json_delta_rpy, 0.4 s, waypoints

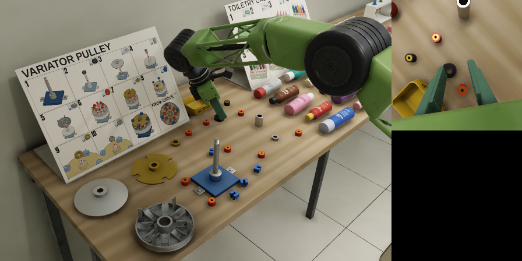R 1057 -215 833, -30 -35 -89, -76 65 0, 40. Base. Camera 486 640 1495, 50 -64 -58, -79 -62 0

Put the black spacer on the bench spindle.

{"arm": {"position": {"x": 1.3, "y": -3.0, "z": -6.5}, "rotation": {"roll": 0.0, "pitch": 0.0, "yaw": 0.8}}, "base": {"forward": 0.2, "left": 0.0, "turn_left": 0.0}}
